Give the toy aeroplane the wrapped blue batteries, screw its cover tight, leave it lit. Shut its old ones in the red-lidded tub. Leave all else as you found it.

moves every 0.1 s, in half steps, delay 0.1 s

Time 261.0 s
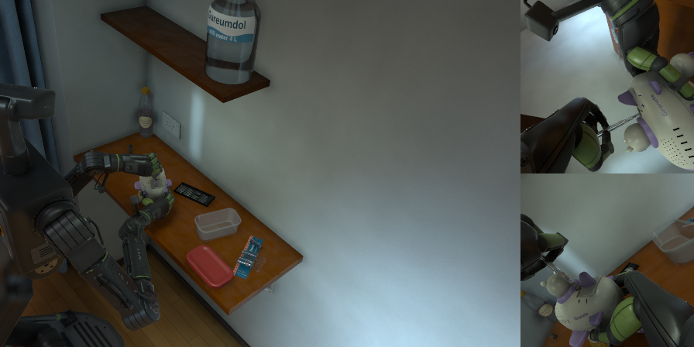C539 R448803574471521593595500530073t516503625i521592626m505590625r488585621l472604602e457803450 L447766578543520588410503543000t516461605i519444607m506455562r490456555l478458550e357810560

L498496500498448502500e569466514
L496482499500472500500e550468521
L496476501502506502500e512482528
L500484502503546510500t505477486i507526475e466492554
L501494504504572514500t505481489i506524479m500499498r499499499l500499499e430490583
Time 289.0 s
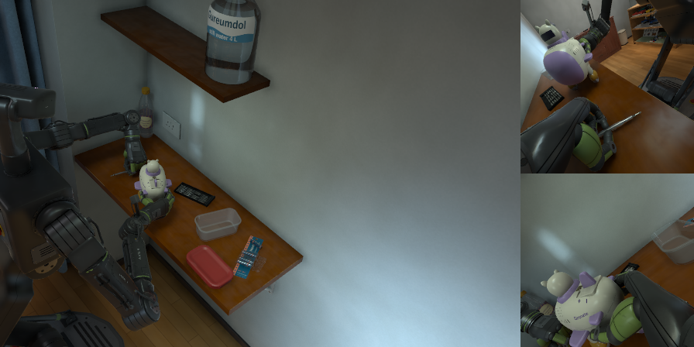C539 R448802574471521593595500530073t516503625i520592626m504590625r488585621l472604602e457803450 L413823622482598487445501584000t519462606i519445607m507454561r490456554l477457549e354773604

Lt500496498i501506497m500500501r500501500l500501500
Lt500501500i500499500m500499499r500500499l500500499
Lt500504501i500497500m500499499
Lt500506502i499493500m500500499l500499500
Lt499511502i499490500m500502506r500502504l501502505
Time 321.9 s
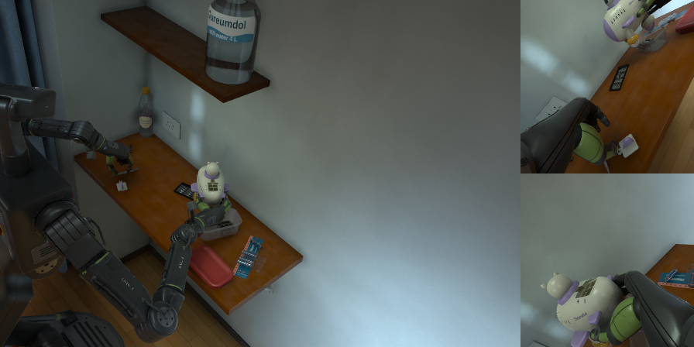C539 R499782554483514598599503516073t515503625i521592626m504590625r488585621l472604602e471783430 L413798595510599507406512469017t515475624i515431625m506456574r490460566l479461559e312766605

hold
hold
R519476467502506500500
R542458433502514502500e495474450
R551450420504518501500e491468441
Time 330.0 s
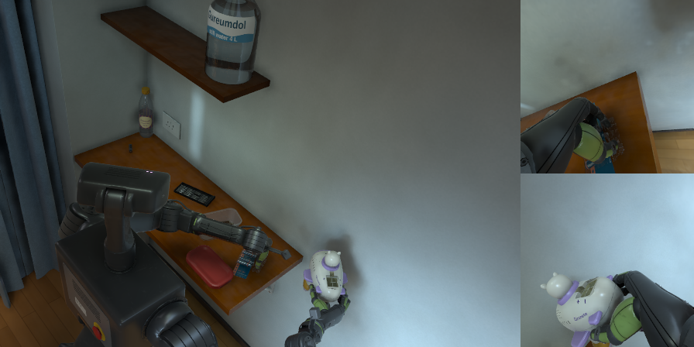C539 R592784468496512599600503503073t515503625i522592626m504590625r488585621l472604602e543786350 L547817517500600500465500406014t515474624i515433625m506456575r490460566l478461559e465774519

L496512499
L496512499t500495500i500504500
Li500504500
Lt500495500
Lt501493500i501505500
Li501506500
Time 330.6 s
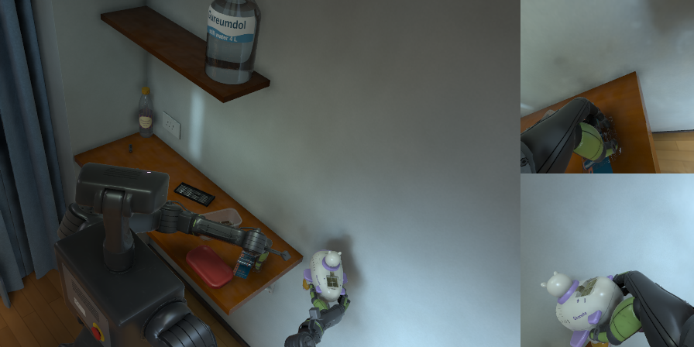C539 R592784468496512599600503503073t517503625i522592626m504590625r488585621l472604602e543786350 L547817517501600501465501406012t514473625i515434626m506457574r490460566l478461559e465775518

Lt501493500
Lt501492499i501508499
Lt500493499i501508499
Lt500493499
Lt500495500i501508500
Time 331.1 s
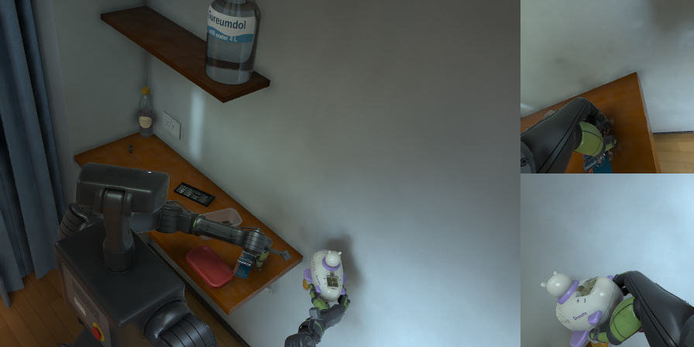C539 R592784468496512599600503503073t517503625i522592626m504590625r488585621l472604602e543786350 L547817517501600502465502406001t515463624i515437626m506457574r490460566l478461559e465775519

Li501508499
Rt504554487 Lt500496500i501510499
R498498500 Lt500495500i502512498
Lt500494500
Li502513497
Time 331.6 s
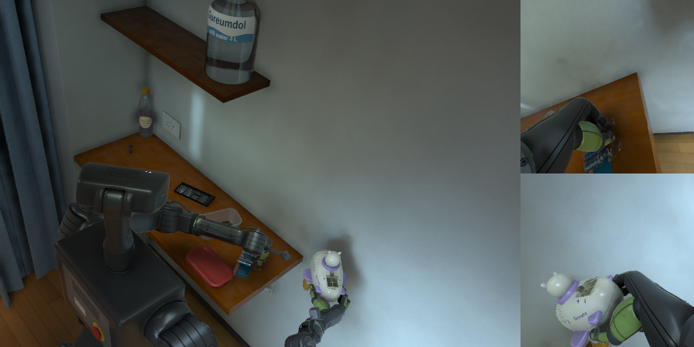C539 R592784468496512599600503503073t516503625i522592626m504590625r488585621l472604602e543786350 L548817518501600502465502406000t515457625i515440627m506457574r490460566l478461559e465775519

Li502510498
Lt501493497i503516495m500500499r500500499l501500499
Lt501487495i504521493m500500497r500500497l501500497
Lt501484494i504524491
Lm500500497r500500497
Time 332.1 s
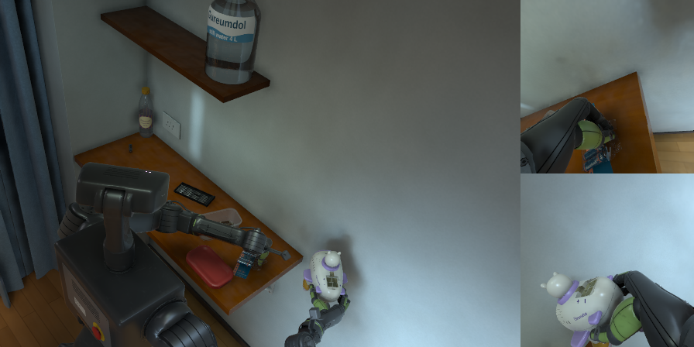C539 R592784468496512599600503503073t516503625i522592626m504590625r488585621l472604602e543786350 L547817517501600501465502406000t516456625i519444627m506456573r490460564l479461558e465775519

Lm500500497r500500497l501500498
Lm500500497l501500498
Lm500500497r500500497l500500498
Lm500500497r500500497l500500498
Lm500500497l500500498
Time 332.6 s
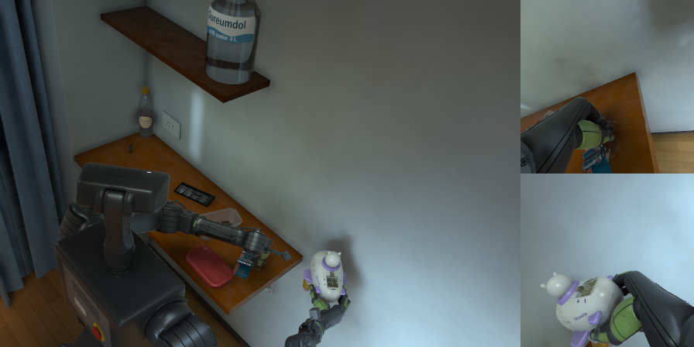C539 R592785468496512599600504503073t516503625i522592626m504590625r488585621l472604602e543786350 L548817517501600501465502406000t513456625i516445627m506456568r490460560l479460554e465775518

Lm500500497r500499497l500499498
Lm500500497l500499498
hold
Lm500499498r500499499l500499499
L492510499
L492504499r500498499l500499499e501496504
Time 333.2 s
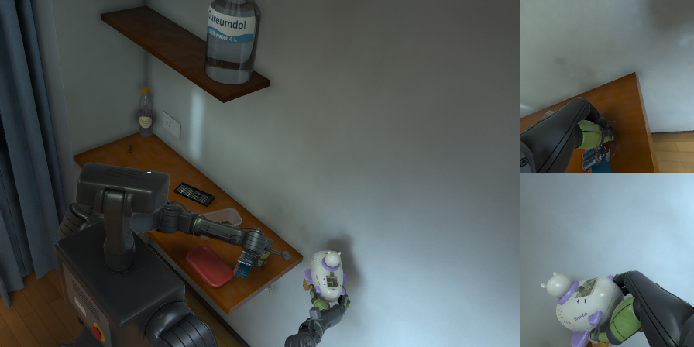C539 R592785468496512599600503503073t516503625i522592626m504590625r488585621l472604602e543786350 L548817517501600501465502406000t513456625i516445627m506456564r490459557l478459551e465775518

L492494499
L496480499
L502466498r499499500
L505462495
Ri498463495m502480497 L503470495
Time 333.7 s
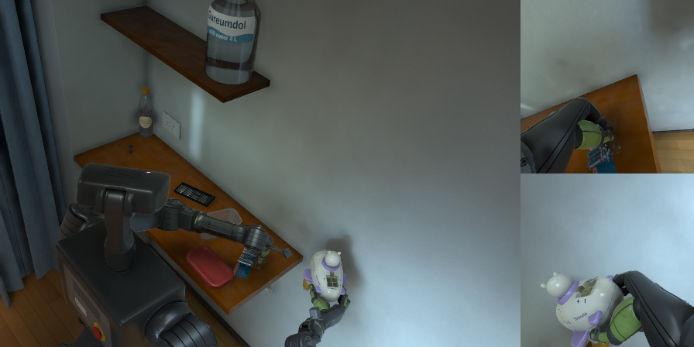C539 R592785468496512599600504503073t516503625i522592626m504590625r488585621l472604602e543786350 L548813517500600501465501406000t513457625i516445627m506455563r490457556l478458551e465773519

L500484498
L498494500
hold
hold
L512478502498510500500
L529464506498522500500
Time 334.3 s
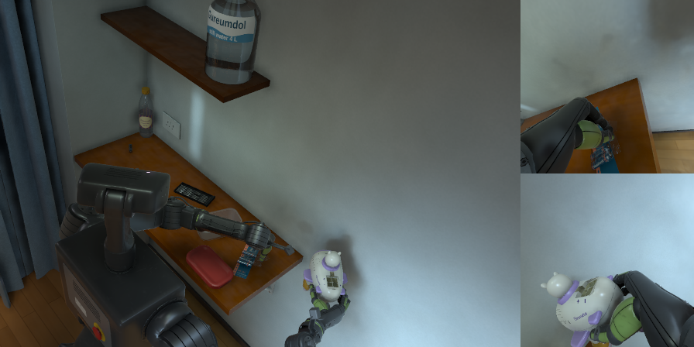C539 R592785468496512599600503503073t516503625i521592626m504590625r488585621l472604602e543786350 L548810516500600501465500406000t513457625i516445627m506455563r490457556l478458551e467771519

L534472511500530498500
L533494515500536498500i504521492
L533502519500538498500
L533502519500538498500e501484508
L533502517500538498500
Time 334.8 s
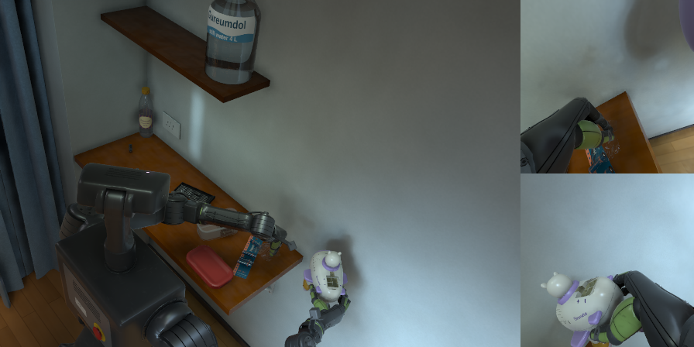C539 R592785468496512599600504503073t516503625i521592626m504590625r488585621l472604602e543786350 L558806519500600500440500420000t513457625i516445626m506455563r490457556l478458551e468767521

L533506517500538498500
L530522510498532498500
L523536503500524498500
L514546496
L505544493
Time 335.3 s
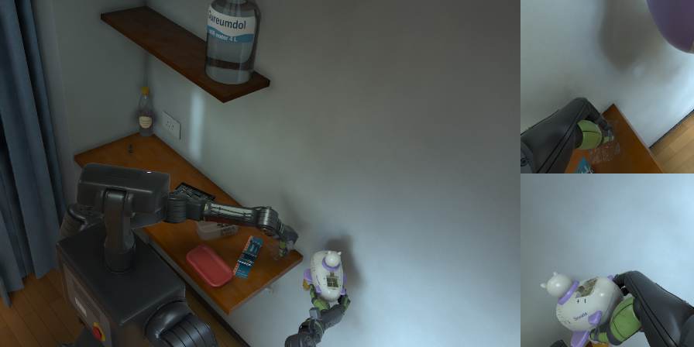C539 R592785468496512599600504503073t516503625i521592626m504590625r488585621l472604602e543786350 L567811523500600500419500442000t513457625i516445626m506455563r490457556l478458551e469766520

L501526494
L498508498500500500500
hold
hold
hold
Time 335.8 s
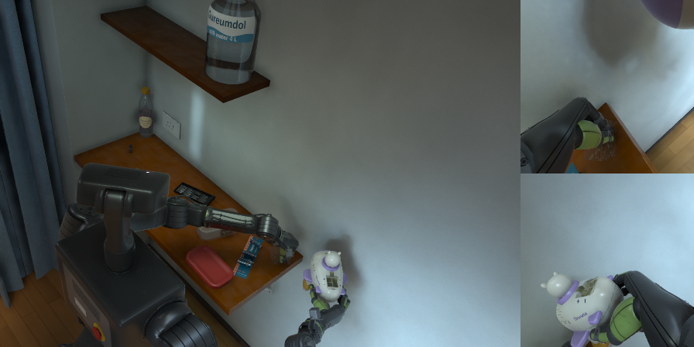C539 R592785468496512599600503503073t516503625i521592626m504590625r488585621l472604602e543786350 L568817522500600500418500443000t512458625i516446626m506455563r490457556l478458551e470768518

Lt503490496i502512495m500500502r500501502l500501501
Lt503504499i500498499m500501507r500501503l501501503
Lt503515499i499488499m500500508r500502508l501502507
Lt503517499i499485499m500501508r500502507l501501505
Lt502517499i499484500m500500505
Lt501512499i499487500r500501503l500500502
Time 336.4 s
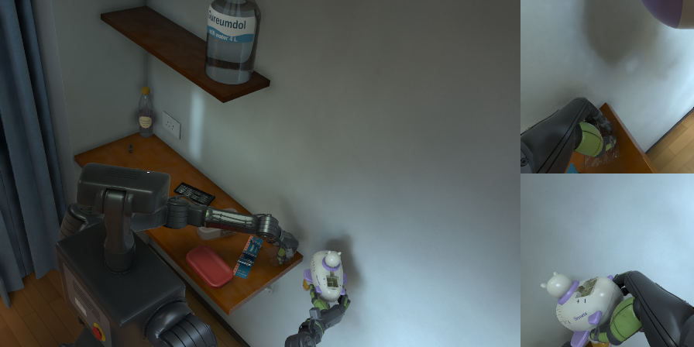C539 R592785468496512599600504503073t516503625i521592626m504590625r488585621l472604602e543786350 L568817522500600500418500443005t515468624i516440625m506456571r490459563l479460556e470768518

Lt500503500i499490500
Lt499496500i499495500l500501503
Lt500489500i500505500m500500499r500500499l501500501
L496496501t500485498i501512499m500500497r500500497l501500498
L496480501t501486497i502515498
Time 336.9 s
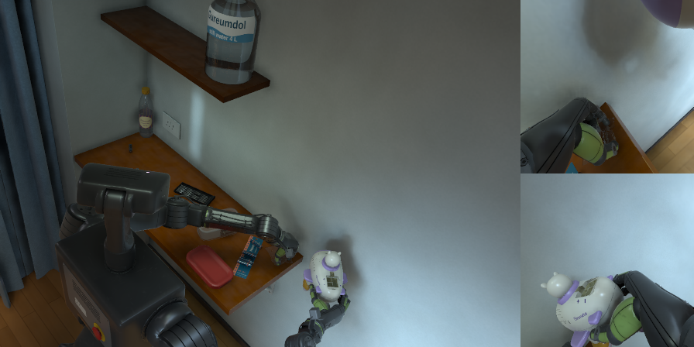C539 R592785468496512599600504503073t516503625i521592626m504590625r488585621l472604602e543786350 L568817522500600500418500443016t515473624i515429624m506456574r490460566l478461559e470768518

L496456499t501490497m500500497r500500497
L488428500500496500500t500510502i499494502m500500502r500500502l500500502
L474418502500490500500t499513503r500500502l500500502e492466526
L449436508500478500500m500500502
L423466512500468500500m500500502r500500502l500500501
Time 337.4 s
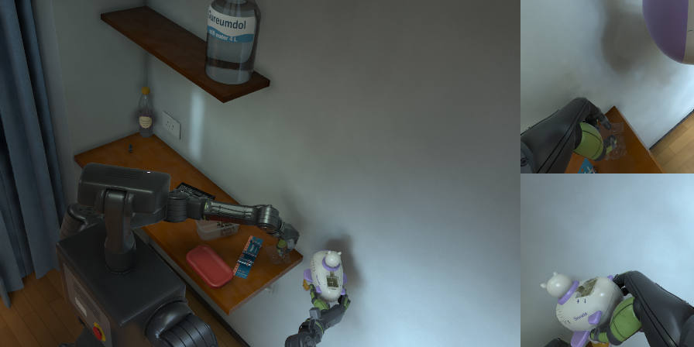C539 R592785468496512599600503503073t516503625i521592626m504590625r488585621l472604602e543786350 L565805522500600500420500440008t516469623i516436625m506456572r490460564l479461558e469763522

L411484511500464500500
L409486512500462502500
L409486512500460502500
L409486512500462502500
L409486514500462502500
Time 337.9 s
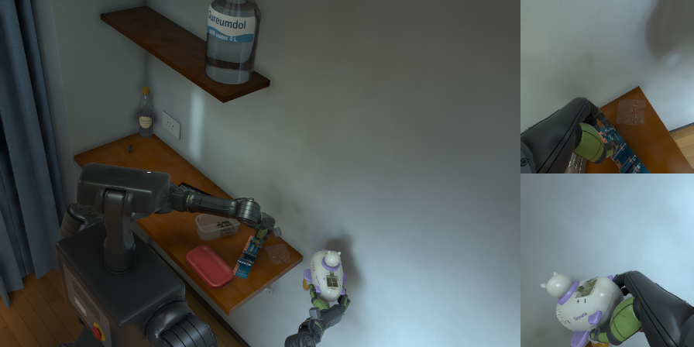C539 R592785468496512599600503503073t516503625i521592626m504590625r488585621l472604602e543786350 L543799525500600500444501417014t515474624i515433626m507456574r490460566l478461559e457766530

L415488513500464502500e464504518
L446492506500478502500
L480498501
L498500498498498500500
Rt504554487i500463495m501480497
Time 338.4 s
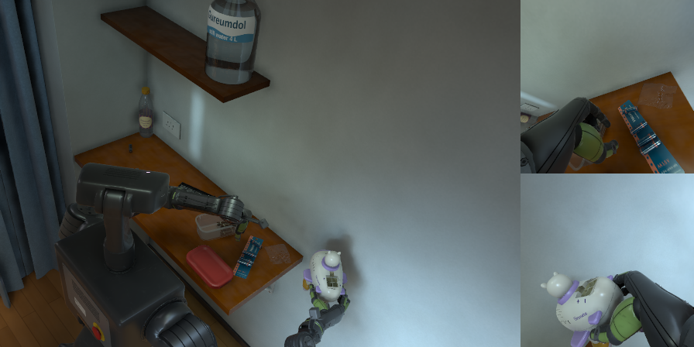C539 R592784468496512599600503503073t516503625i521592626m504590625r488585621l472604602e543786350 L527796527500600501465501406014t515474624i515433626m507456574r490460566l478461559e449767534

L498498500500500500500
L496498501
hold
L496498501
L496498501
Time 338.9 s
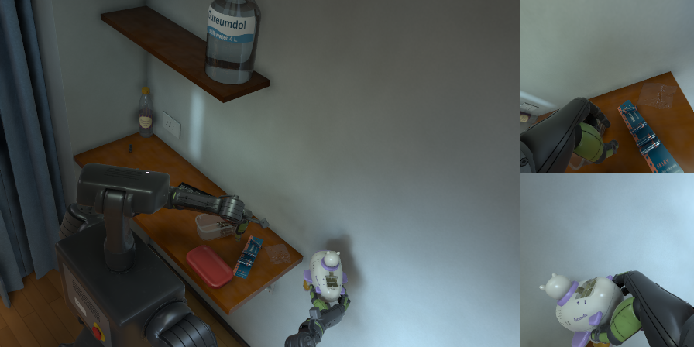C539 R592785468496512599600503503073t514503625i522592626m505590625r488585621l472604602e543786350 L527797527500600500465500406014t515474624i515433626m507456574r490460566l478461559e449767534

L496498501
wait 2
L537520515511522519500t500499500i500501500
Rt507554487i498463495 L577540531522544537500t500495499i500505499m500500499r500500499
L594546536525552543500t500497500i500503500m499500500r500499500
L586544534524548539500t500495499i500505499m500500499r500500499
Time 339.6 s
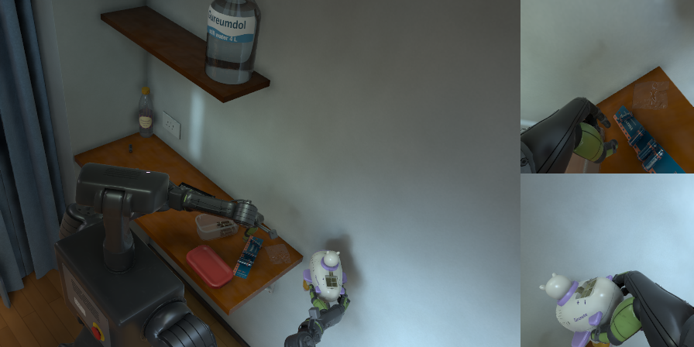C539 R592785468496512599600503503073t515503625i522592626m505590625r488585621l472604602e543786350 L537802532483598512447501415011t515472624i515435625m507456574r490460566l478461559e456764531

L552526521516530524500t500502500i500499500m500500501r500500501
L515506508507512507500t500501500
hold
hold
L498518498
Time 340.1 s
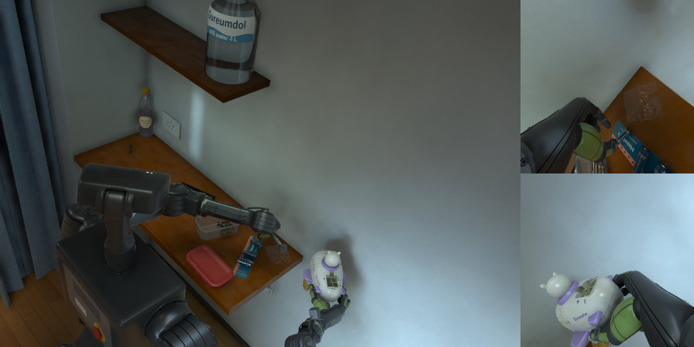C539 R592784468496512599600503503073t515503625i522592626m505590625r488585621l472604602e543786350 L546807536472592526432500427010t515471624i516435625m506456575r490460567l478461559e467761524

L500538498r500500499
L500540498e503512491
L498528498
L498522498
L496522501
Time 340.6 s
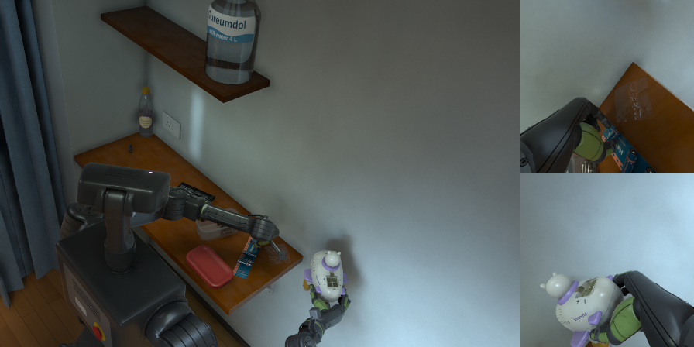C539 R592785468496512599600503503073t516503625i522592626m505590625r488585621l472604602e543786350 L547816536472593526432500427011t515471624i516435625m506456575r490460566l478461559e467764523

L498512500
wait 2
Lt500499501
Li499500501
hold
L496500501
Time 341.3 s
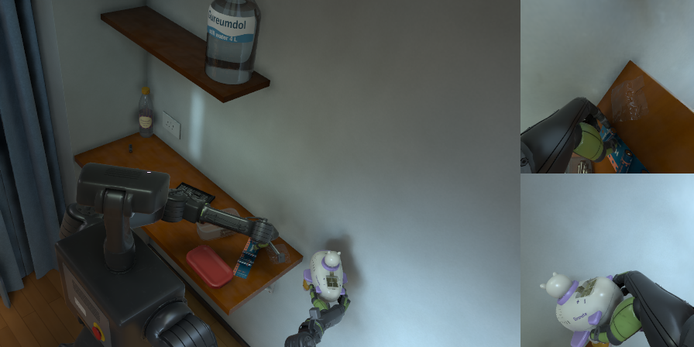C539 R592785468496512599600503503073t516503625i522592626m505590625r488585621l472604602e543786350 L547818536473593526432500427010t514471625i515436625m506456575r490460566l478461559e467765522

Rt507554487i498463495m500480497 Lt502500500
Lt501493500i500506500
Li501506500
L494502501i501507500
Lt500493499i501508499
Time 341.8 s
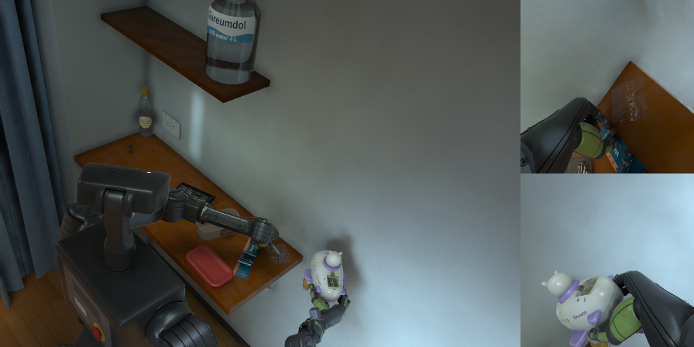C539 R592785468496512599600504503073t518503625i520592626m503590625r488585621l472604602e543786350 L547817536473593526432500427004t515467625i515438626m506456575r490460566l478461559e467765522

Lt501496498i501506498m500500499
Lt501492497i502510496m500500497r500499498l501500498
Rt503554487 Lr500500497
Lt501492498m500500497l501500497
Li501509498m500500497r500500497
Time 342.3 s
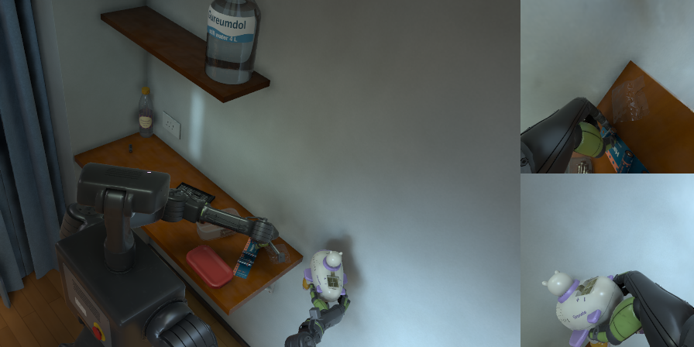C539 R592785468496512599600504503073t518503625i520592626m503590625r488585621l472604602e543786350 L547817536473593526432501427001t515465624i516440626m506456572r490460564l479461558e467765522

Lm500500497r500500497l500500498
hold
Lm500500497r500499497l500499498
Rt503554487m502481497
hold
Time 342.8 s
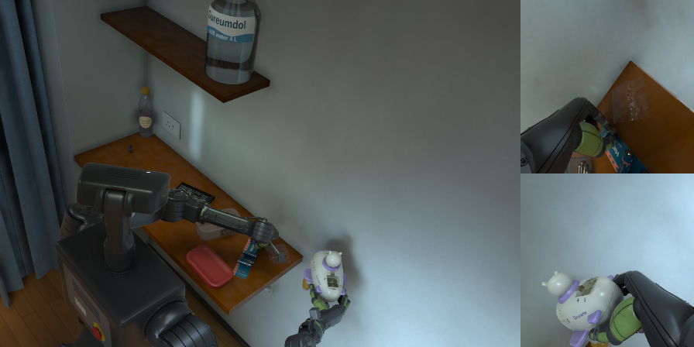C539 R592785468496512599600504503073t517503625i520592626m503590625r488585621l472604602e543786350 L547817536473593526432501427001t515465625i515441626m507456569r490460561l479460555e467765522

L494496499m500500498r500499499l500499499
L494492499
L496486501t501493498i501508497
L498482500t501494498i501506498
L498472500m500500501r500500501l500501501
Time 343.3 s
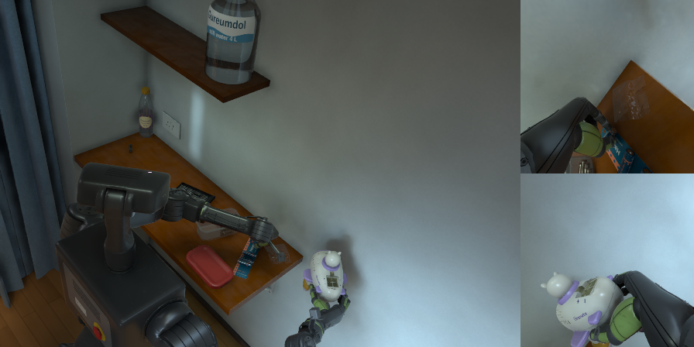C539 R592785468496512599600504503073t516503625i521592626m504590625r488585621l472604602e543786350 L547816536472593526432500427002t515465625i516441626m507456566r490458559l478459553e467765523

L498464500m500500502
L498460500
L498464498
L496476499
Rt503554487 L496490501
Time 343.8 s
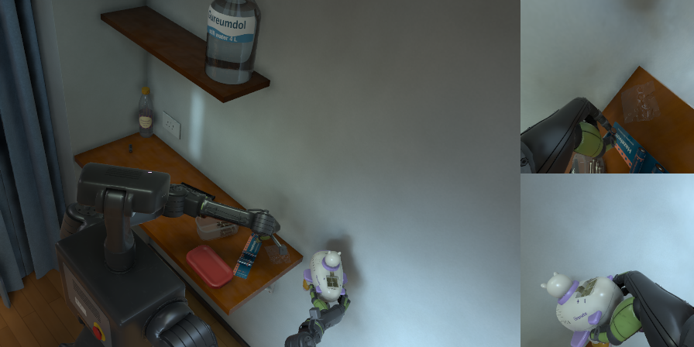C539 R592785468496512599600503503073t516503625i521592626m504590625r488585621l472604602e543786350 L547808536472593526432500427002t515465624i516441626m507456568r490459560l478460554e467761524

hold
hold
L507452477494502489500
L515406455489504477500e496468515
L516386447485504470500
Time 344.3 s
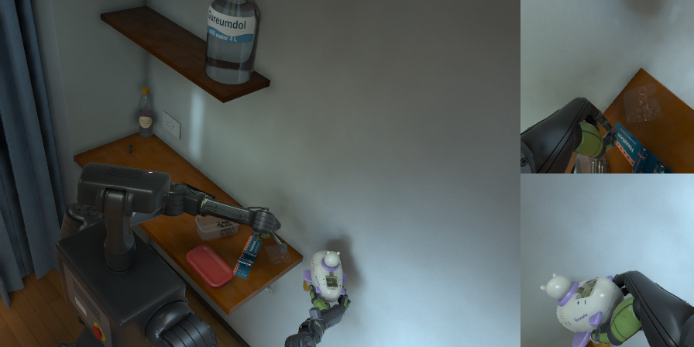C539 R592785468496512599600504503073t513503625i521592626m504590625r488585621l472604602e543786350 L548804534475594524431501427002t515465624i516441626m507456568r490459560l478460554e467760525

L516388443483504468500
L516390443481502466500
R493496505 L514394443478498463500
R463496536t507553487m501480497e498522529 L507396442475496455500e495490507
R431496567e493546558 L502398443472492448500e489500508
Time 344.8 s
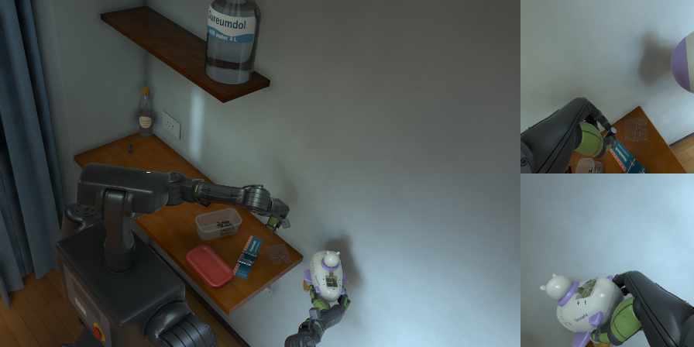C539 R592785469496512599600504503073t513503625i521592626m504590625r488585621l472604602e543787350 L554774518506599508432510428002t515465624i516441626m507456568r490459560l478460554e466753528

R416494584500500498500e485558577 L491404455469488442500
R414494586e480558584 L481414466468482438500
R416494584e473554589 L465426485470478436500
R417496581e467550592 L452442501472474435500t501492498i501507498
R417496581500500498500e462544595 L430466521474472435500i501508498m500500499
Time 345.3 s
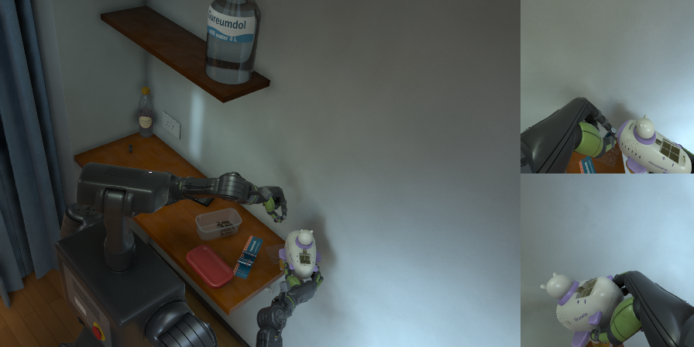C539 R572785489497512599600503503073t515503625i521592626m504590625r488585621l472604602e539801370 L552749507558580486451521416002t515465624i516441626m507456568r490459560l478460554e460759531

R417498581e456536596 L412494533480470436500t501491498r500500499
R416496584e452528596 L401530539485470444500t501492498i501509497m500500498l501499499
R416496584e448522595 L400560537491474453500
R417496581500500500500e445516593 L409584530498478462500
R424498574t507554487e448508583 L418596522501482469500
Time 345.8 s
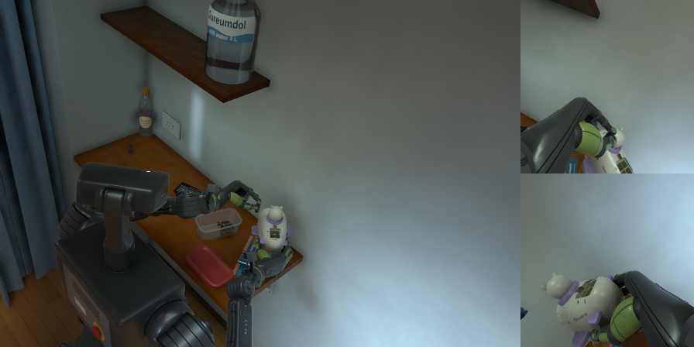C539 R550785512497513599600503503073t515503625i521592626m504590625r488585621l472604602e526810395 L530749515593535495487522403002t515465625i516441626m507456566r490459559l479459553e432782531

R452496544e467502551 L426602517502486475500
R484496513e491498518 L435598512505488479500
L464562501t501494498i501506498
L489520496t501493498i501507498m500500501
Li501508498
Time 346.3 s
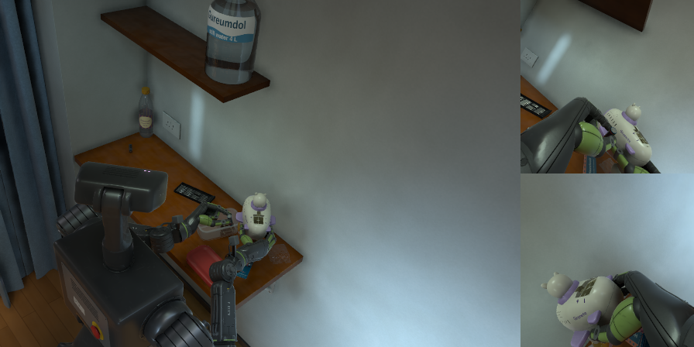C539 R539785523497513599600503502073t516503625i521592626m504590625r488585621l472604602e519811407 L513772520599515507503524403002t515465625i516441626m507456566r490459559l479459553e400795519

L500498500500498500500t501494499i501506499r499500501l500501501
L500498500
Lm500500501
Li501507498
hold
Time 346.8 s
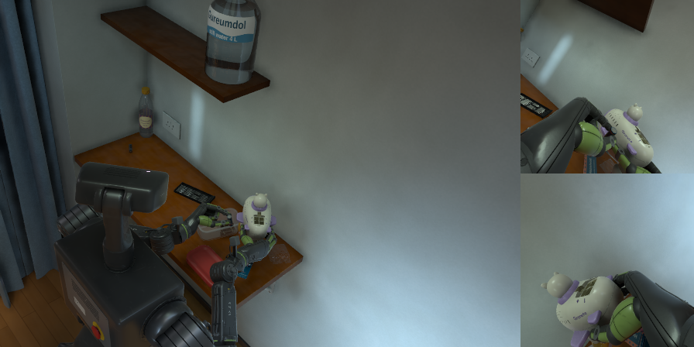C539 R539785523497513599600503503073t516503625i521592626m504590625r488585621l472604602e519811407 L513772520599514507504524403002t515465625i516441626m507456567r490459560l478460554e399795519

R501498496 L501498496
R503498495 L503496493
L503496493
hold
R499496496
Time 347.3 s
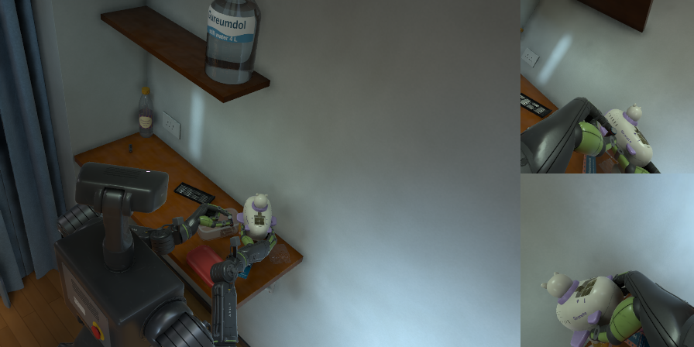C539 R539785523497513599600503503073t516503625i521592626m504590625r488585621l472604602e519811406 L513772520599514507504524403002t515465625i516441626m507456567r490459560l478460554e400796518

hold
L500492498
R499498496500502500500 L505468495
L511442492
L513430492498502500500
R502496498502500500500t504554487 L517430491
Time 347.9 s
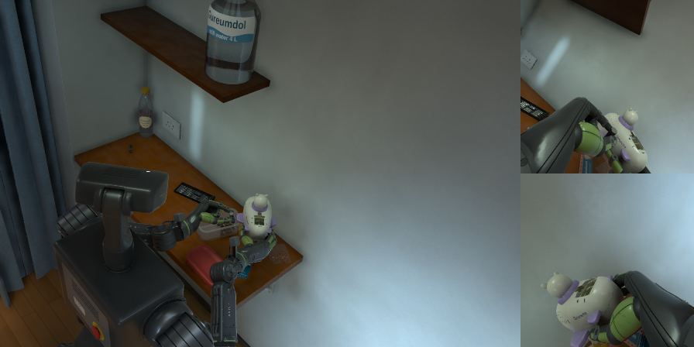C539 R539785523498514599600503502073t516503625i521592626m504590625r488585621l472604602e519811406 L514766520599514507504524403002t515465625i516441626m507456567r490459560l478460554e404795520

L533444491e569494514
L549464493e574496507
L562484493e572500497
L568496492e567502490
L566502494500500498500e561502487
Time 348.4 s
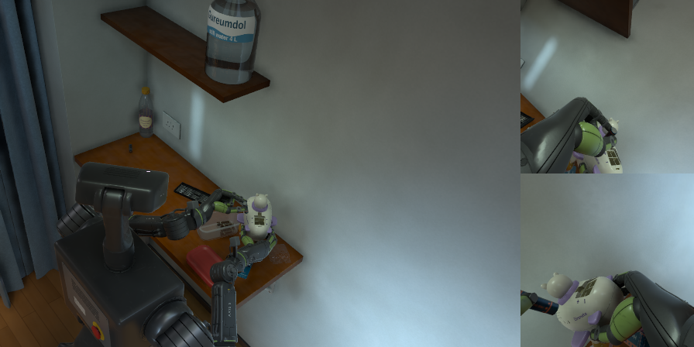C539 R540785523498513599600503502073t515503625i521592626m504590625r488585621l472604602e519811407 L525754518599515507503524403002t515465625i516441626m507456567r490459560l478460554e422794522

L558508493e549502487
L534516495
L510518499
L498512498
hold
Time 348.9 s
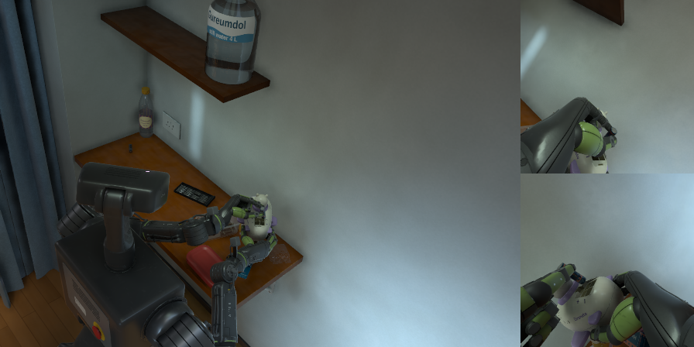C539 R540785523498513599600503502073t515503625i521592626m504590625r488585621l472604602e519811406 L537757517599514506503523403002t515465625i516441626m507456567r490459560l478460554e432796519

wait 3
L500498498
L498498498
L498498498
hold
hold
L500500498498500502500
L500502498498502502500
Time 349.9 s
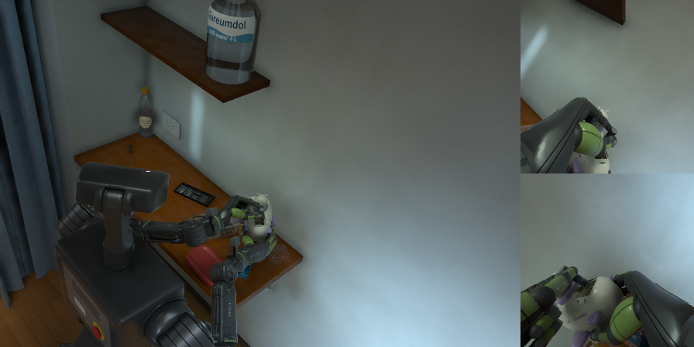C539 R540785523498513599600503502073t515503625i521592626m504590625r488585621l472604602e519811406 L537758518599514506503523403002t515465625i516441626m507456567r490459560l478460554e431796519

L500502498
L498504498
L497504496
L499504496
L497500494
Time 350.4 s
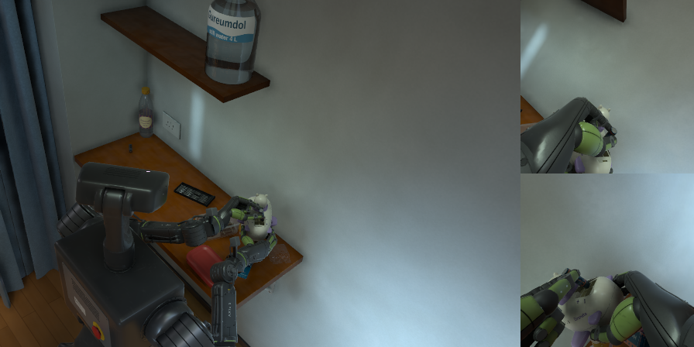C539 R540785523498513599600503502073t515503625i521592626m504590625r488585621l472604602e519811406 L537759518599515505502523403002t515465625i516441626m507456567r490459560l478460554e430796519

L495498493498500502500
L497496496491500509500
L502494502484500515500
L507494503483500519500e532480511
L507496503481500519500
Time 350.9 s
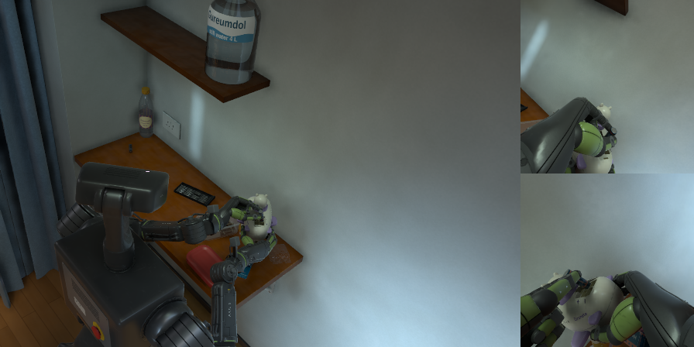C539 R539785523498513599600503502073t515503625i521592626m504590625r488585621l472604602e519811406 L537760518598521504501516401002t515465625i516441626m507456567r490459560l478460554e432795519

L507496505481500519500
L507498505481500519500
L505500503488500512500
L502502498497500505500
hold
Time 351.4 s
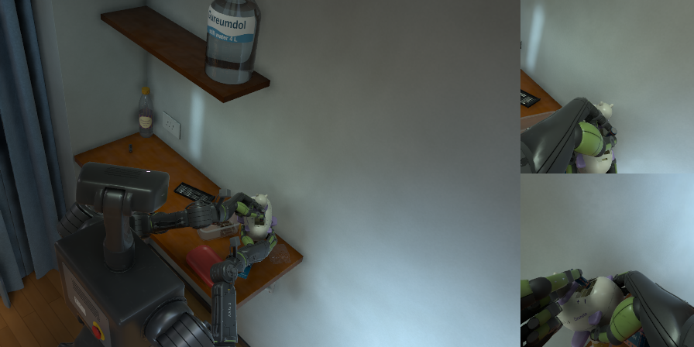C539 R540785523498513599600503502073t515503625i521592626m504590625r488585621l472604602e519811406 L539761519593537499499501400002t515465625i516441626m507456567r490459560l478460554e440791521

hold
hold
L500500500
L500504500
L498508500
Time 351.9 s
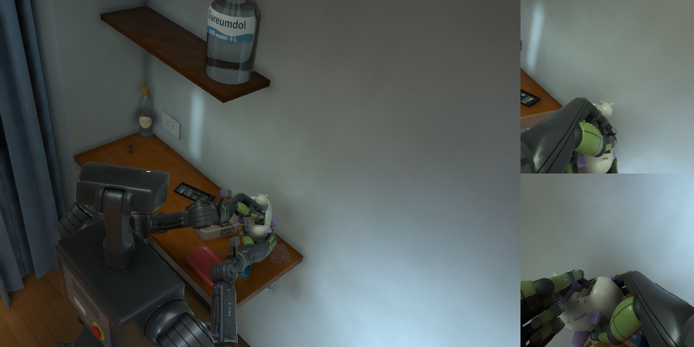C539 R540785523498513599600503502073t515503625i521592626m504590625r488585621l472604602e519811406 L539761519593537500499501400002t515465625i516441626m507456567r490459560l478460554e440791521

L498510498t501495499i501505499
Lt500498500i500502500
Lt500501500i500499500
Lt500503500i500497500
Lt500505499i499495499
